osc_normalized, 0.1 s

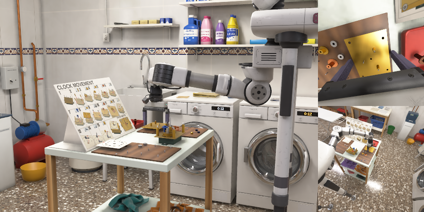R 752 -209 20, 1 0 -100, 100 -4 1, 110. Base. Camera 53 1456 403, 37 -91 -16, -93 -38 0

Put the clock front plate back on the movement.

[0.000, 0.000, 0.000, 0.000, 0.000, 0.000, -0.27, 0.000, 0.000, 0.000]
